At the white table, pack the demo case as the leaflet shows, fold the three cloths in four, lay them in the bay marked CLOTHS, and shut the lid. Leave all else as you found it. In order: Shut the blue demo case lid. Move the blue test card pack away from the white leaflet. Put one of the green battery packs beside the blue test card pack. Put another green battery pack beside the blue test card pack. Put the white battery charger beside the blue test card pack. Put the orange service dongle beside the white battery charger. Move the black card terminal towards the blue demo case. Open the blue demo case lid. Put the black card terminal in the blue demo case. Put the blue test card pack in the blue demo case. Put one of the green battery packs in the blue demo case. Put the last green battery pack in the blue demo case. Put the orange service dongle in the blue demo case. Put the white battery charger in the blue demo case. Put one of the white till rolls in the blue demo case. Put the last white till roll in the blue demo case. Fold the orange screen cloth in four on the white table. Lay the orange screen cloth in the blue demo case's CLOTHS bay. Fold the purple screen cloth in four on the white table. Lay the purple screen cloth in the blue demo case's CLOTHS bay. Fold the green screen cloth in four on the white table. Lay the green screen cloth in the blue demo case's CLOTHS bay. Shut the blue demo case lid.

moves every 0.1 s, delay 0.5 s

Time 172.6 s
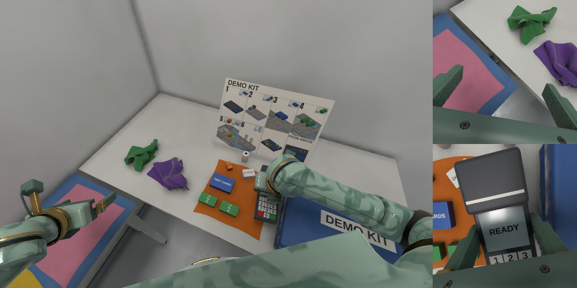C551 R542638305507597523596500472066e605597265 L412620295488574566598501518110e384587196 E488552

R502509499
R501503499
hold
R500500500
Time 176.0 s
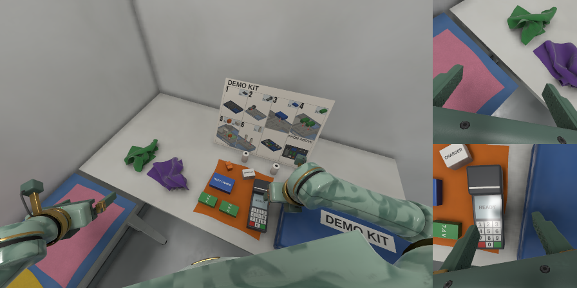C551 R549633297502597523600500491073e616589260 L412620295488574566598501518110e384587196 E488552

Re499491496 L500489500e503491498
Re498490495 L500487500e503490498
Re498490495 L500486500e503489499
Re498488495 L501485500e502487499
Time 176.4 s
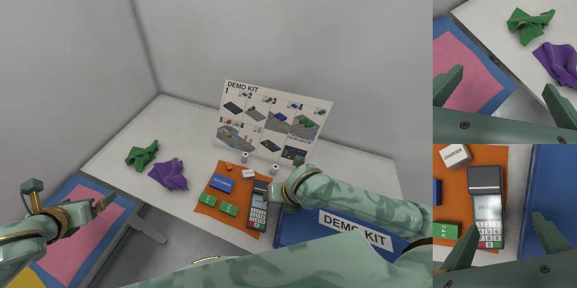C551 R549635298502597523600500491073e616588260 L412619296488574566598501518110e385588196 E488552

Re498487495 L501483500e502486499
R501500500e497486495 L500482500e503485498
Re497486495 L500482500e503484498
Re496485495 L500481500e502483498
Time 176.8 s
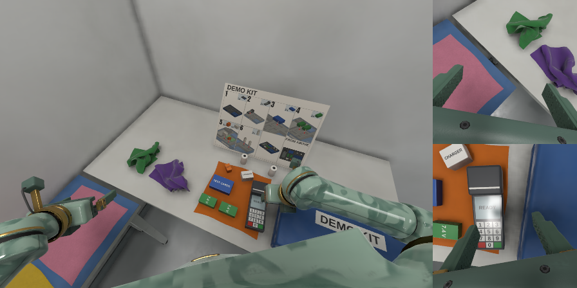C551 R549641299502597523600500491073e615590259 L412620297488574566598501518110e386589197 E488552

R500500500500500500500e496485496 L500480500e502482499
Re496485496 L500479500e502482499
Re496485496 L500479500e502481499
Re496484497 L500478500e502481499
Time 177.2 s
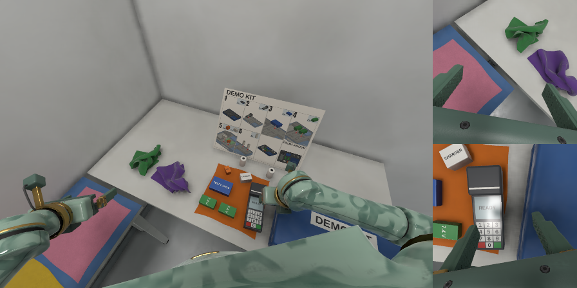C551 R549648301502597523600500491073e614591258 L412620298488574566598501518110e387591198 E488552

Re496484497 L500478500e502481499
Re495485497 L500478500e501481499
Re495485497 L500477500e501481499
Re495484498 L500476500e501480499
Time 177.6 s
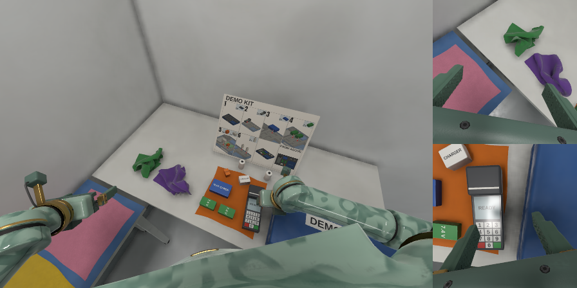C551 R548657302502597523600500491073e611594257 L411619300488574566598500518110e388592199 E488552

Re494484498 L500477499e501480499
Re494485498 L500478500e501481499
Re494485499 L500479500e502481499
Re493485499 L500481500e502481499
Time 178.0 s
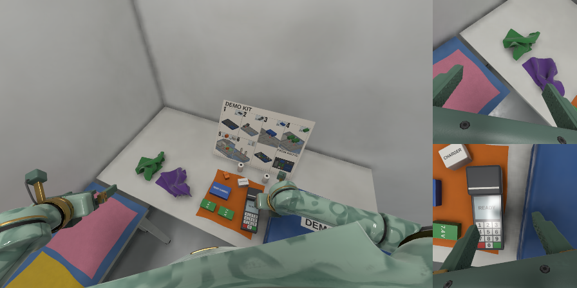C551 R548666303502597523600500491073e609596257 L411619301488574566598501518110e388592200 E488552

Re493485499 L500480500e501481499
Re493485499 L500479500e501481499
Re492485500 L500479500e502481499
Re492485500 L500481500e502481499
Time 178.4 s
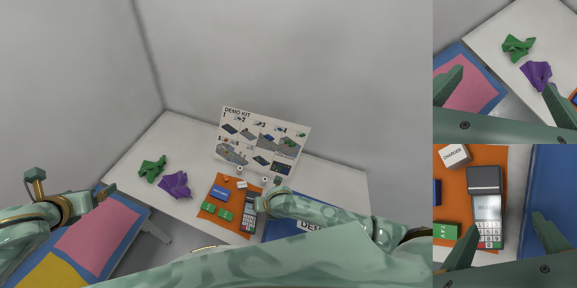C551 R548675304502597523600500491073e606597257 L411618301488574566598500518110e389592201 E488552

Re491485500 L500482500e502481498
R501499500e491485501 L501483500e502481498
Re491485501 L500483500e503481498
Re491487501 L500484499e502484498
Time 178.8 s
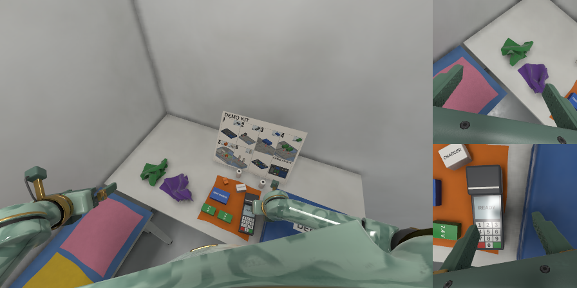C551 R548685304502597523600500491073e603601257 L411618302488574566598501518110e389594201 E488552

Re492490501 L500486499e501486499
Re494491501 L500488500e501489499
Re494492501 L500488500e501490500
Re495493501 L500489500e501491500
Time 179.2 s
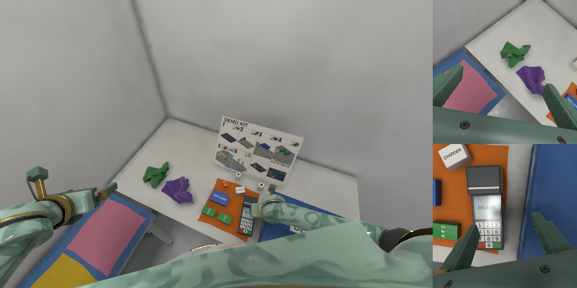C551 R548694305502597523600500491073e599603258 L411619302488574566598501518110e390594201 E488552

Re496494501 L500491500e501493500
L500493500e501494500
L500494500e502496499
R500499499 L500495500e502498499
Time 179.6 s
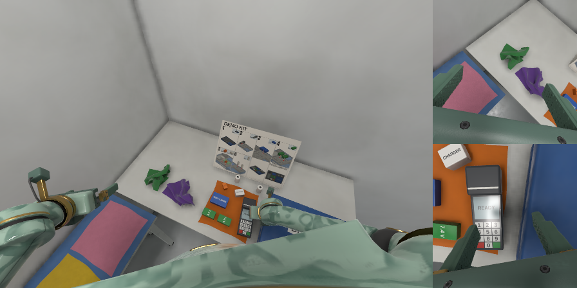C551 R548701305502597523600500491073e595605258 L411620302488574566598501518110e391594201 E488552

hold
R500499500
hold
hold
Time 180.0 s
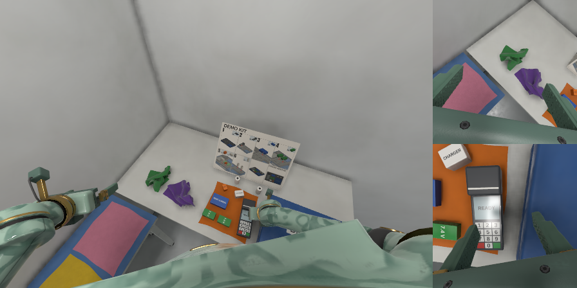C551 R548705305502597523600500491073e593606259 L411620302488574566598501518110e391595201 E488552

R504497496500497499500
R508495491500495497494
R514493483500492495500
R520490477500488494493
R522488473501486493495
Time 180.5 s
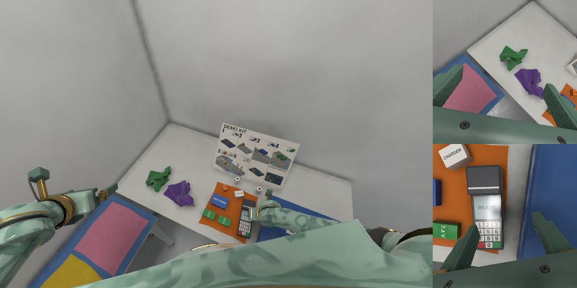C551 R548706305502597523600500491073e592607259 L411620302488574566598501518110e392596201 E488552

R523488473501486493493
R524488473501485493496
R524489472501485492494
R522491472501486492500
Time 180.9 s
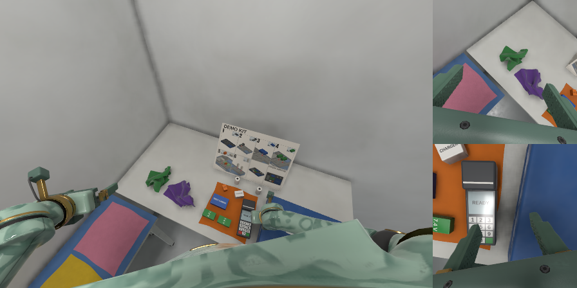C551 R550704302504597523600497496067e596605257 L411620302488574566598501518110e392596200 E488552

R522493472501485493497
R521496473501485493500e513488495
R520498473501485492496
R519499473501486493500
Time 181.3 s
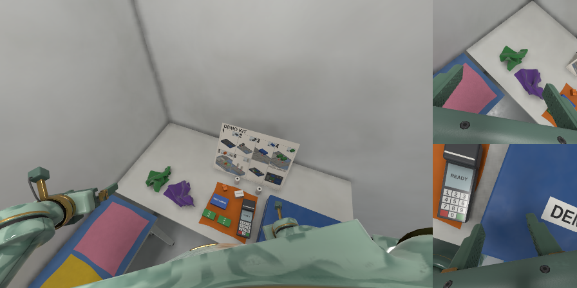C551 R562699288509596526597485521058e607599251 L411620302488574566598501518110e392596201 E488552

R518499472501485493497
R518500473501485493500
R518501472501485493497
R516504474502486492500
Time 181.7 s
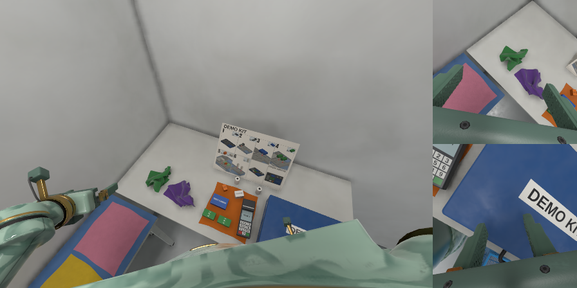C551 R571695276514594530587474542050e614593247 L411620302488574566598501518110e392596201 E488552

R514509475502487491497
R509517477504488491500
R506522479506488491500e479520486
R504524479506489491500
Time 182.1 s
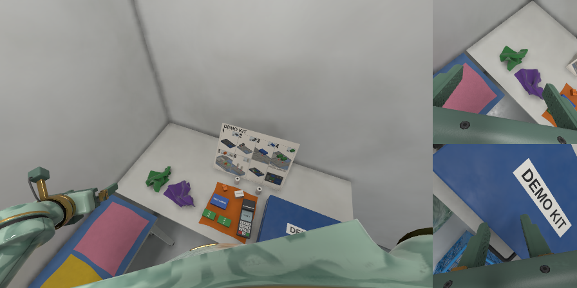C551 R579695263516592535572465560043e618589243 L411620302488574566598501518110e392596201 E488552

R502522482505491491497
R501516486503493493500
R501510491502496496500
R501505496501498498500
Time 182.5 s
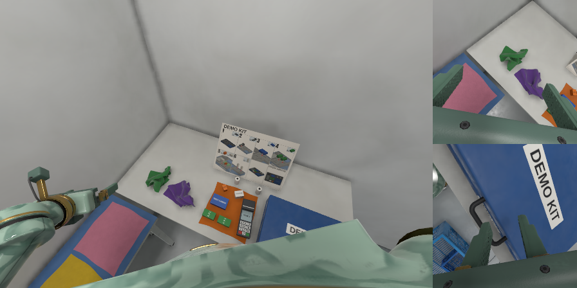C551 R585700252520588543553454571037e615591237 L411620302488574566598501518110e392596201 E488552

hold
hold
R500502501
R501505502
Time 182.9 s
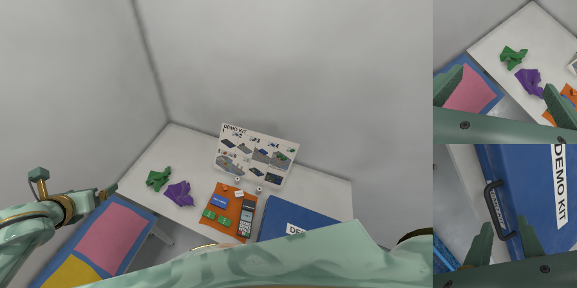C551 R586709244524582553535442574034e604600231 L411620302488574566598501518110e392596201 E488552

R501510503
R503514505
R503516507499500500500
R504516508
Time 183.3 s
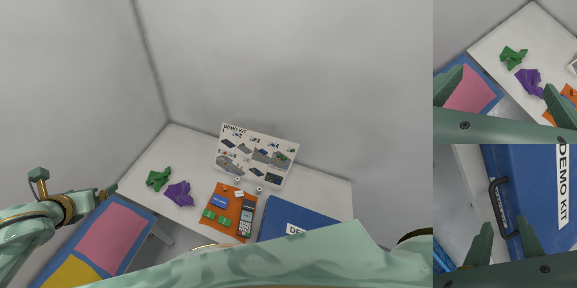C551 R587711243524581554533441574034e602601230 L411620302488574566598501518110e392596201 E488552

R504515509
R504513508
R503509506
R502506505
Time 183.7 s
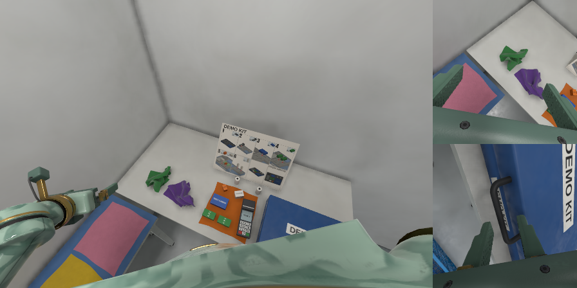C551 R587715245524581554533441574034e598604231 L411620302488574566598501518110e392596201 E488552

hold
hold
hold
hold
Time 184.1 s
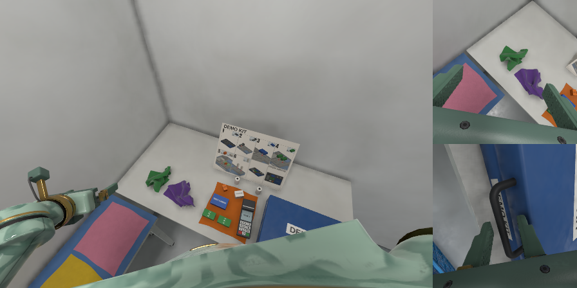C551 R589721248524581554533441574034e592608233 L411620302488574566598501518110e392596201 E488552

R502502504499500500494
hold
hold
R501501503500500501494
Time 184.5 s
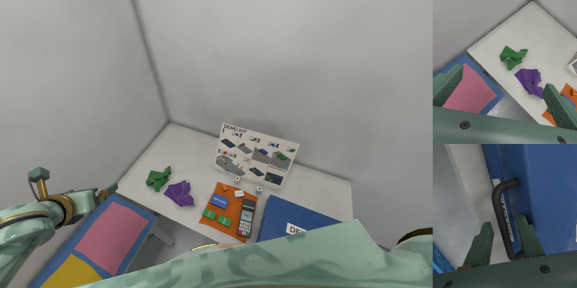C551 R589723249524581554533441574034e590608233 L411620303488574566598500518110e392596201 E488552

hold
R500500501500500500494
hold
R500500500500500500495
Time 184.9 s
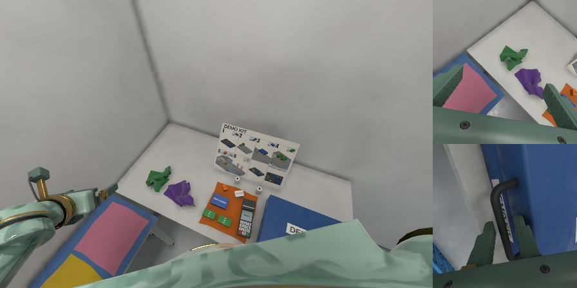C551 R590723249524581553532441574027e590608234 L411620302488574566598500518110e392596201 E488552

hold
R501499501500500500497
hold
hold
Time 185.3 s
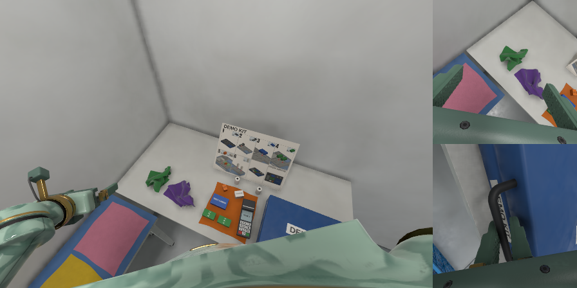C551 R590723250524581554533441574015e590609233 L411620302488574566598501518110e392596201 E488552

hold
R501499501500500500497
hold
hold
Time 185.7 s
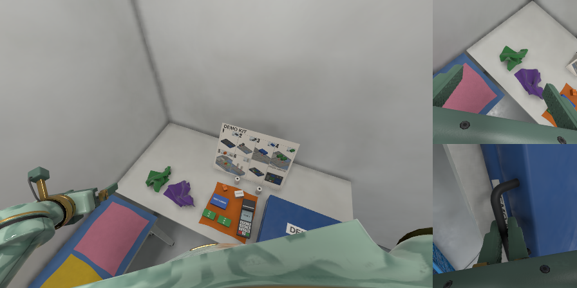C551 R589723249524581553533442574010e589609233 L411620302488574566598501518110e392596201 E488552

R501496502
R501492502
R501487502499500500500
R501482502
R501479502499500501500
R500477502e525484506
R500476501499500501500
R500477500
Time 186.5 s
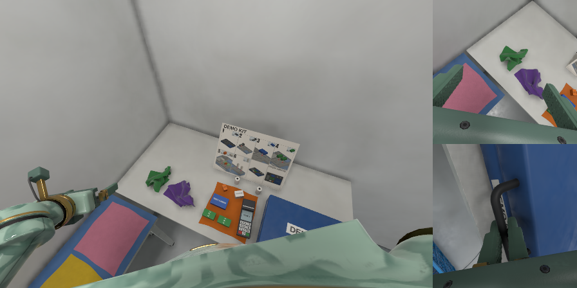C551 R589722250524581553533442574010e592608234 L411620302488574566598501518110e392596201 E488552

R501477501499500501500
R501476502
R501477503499500501500
R501478503
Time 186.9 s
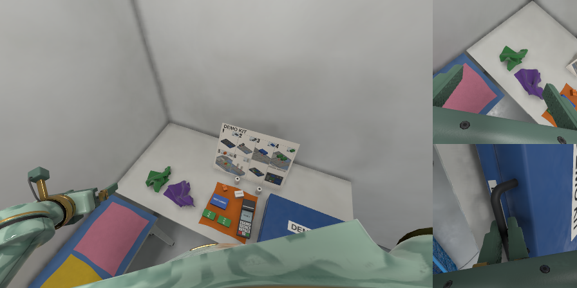C551 R590714251523583551533444576010e603602235 L411620302488574566598501518110e392596200 E488552

R502477504499500500500
R502477505499500500500
R506481513500500500500
R505485513
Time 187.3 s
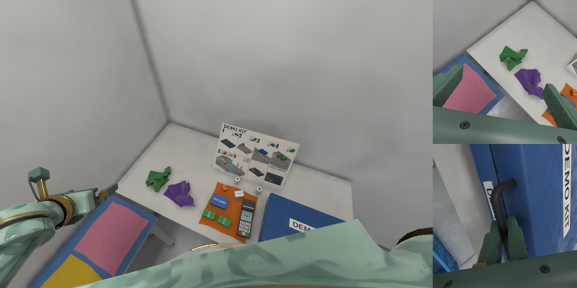C551 R591705253522584549534446577010e612595237 L411620302488574566598501518110e392596200 E488552

R505489511
R503493509501500500500
R503497506
R502499505
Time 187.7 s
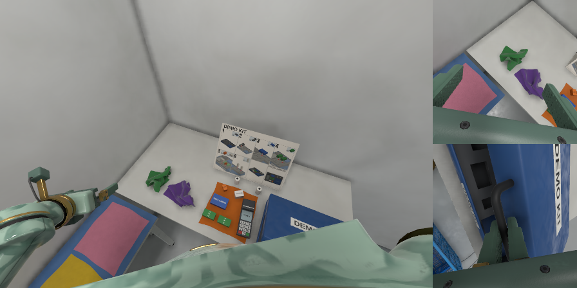C551 R592695255521586546535449579010e619587241 L411620303488574566598500518110e392596201 E488552

hold
hold
R502497506
R503492509500499500500e505493508
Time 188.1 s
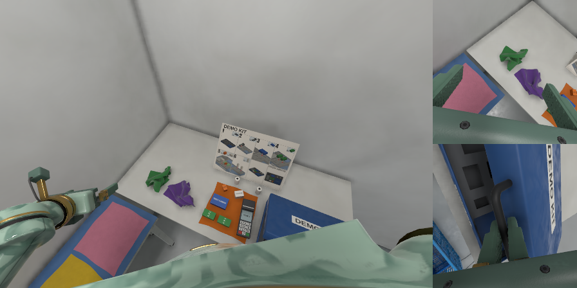C551 R593690257521587545536451579010e623583242 L411620302488574566598501518110e392596201 E488552

R505485512e509487512
R506479515499500501500
R507477517
R507476518499500500500
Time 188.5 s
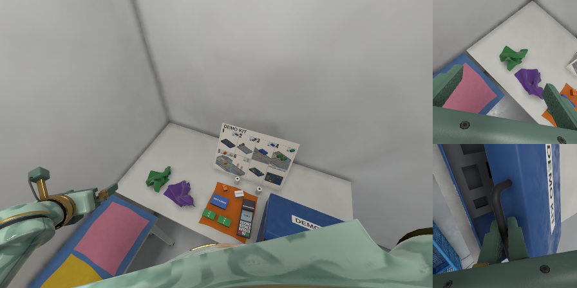C551 R593689257521587545536451579010e623582243 L411620302488574566598501518110e392596201 E488552

R507476519499499500500
R507477520499499501500 L500500499500500499500
R507478520498499501500
R508479521498499501500
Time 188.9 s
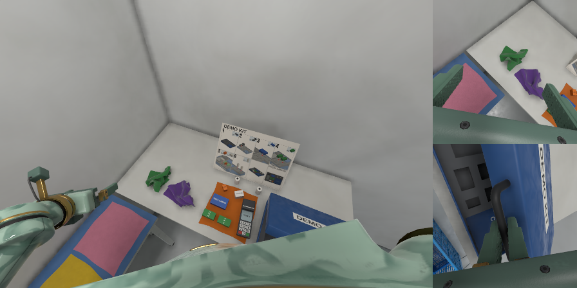C551 R595681262519588542536453581010e627576246 L411620302488574566598501518110e392596201 E488552

R508480521499499501500
R508479522499499501500
R508480522498499501500
R509482523498499501500
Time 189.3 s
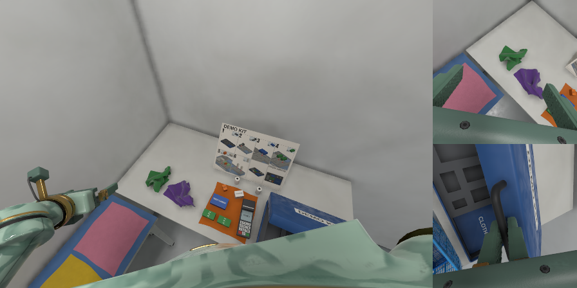C551 R598673269519590540537456582010e631565252 L411620302488574566598500518110e392596200 E488552

R509482524
R509482524499498501500
R509484525498499501500
R510487526498499500500
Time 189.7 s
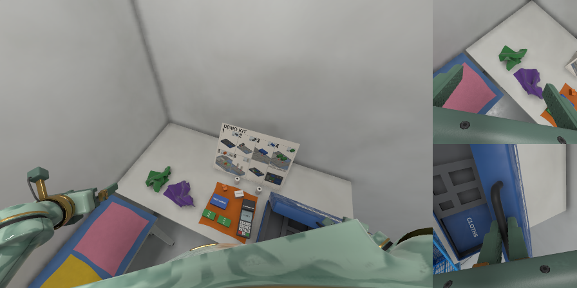C551 R603665279517591537538459583010e634554257 L411620302488574566598500518110e391596200 E488552

R511488527498499500500
R511489527498499501500
R511490527498499501500
R511492527
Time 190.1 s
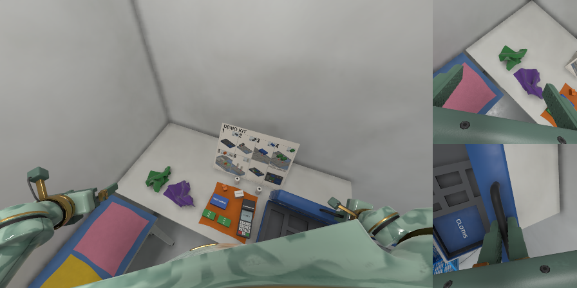C551 R608658291515593534539463584010e635545260 L411620302488574566598500518110e391596200 E488552

R511493527499499500500
R512494527498499500500
R511496526498499500500
R511497525499499500500
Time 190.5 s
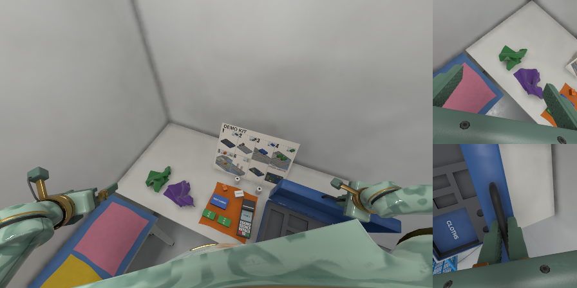C551 R613654304514594530539467586010e635541261 L411620302488574566598500518110e392596200 E488552

R508497518499499500500
R505496511
R502496505
R500496501
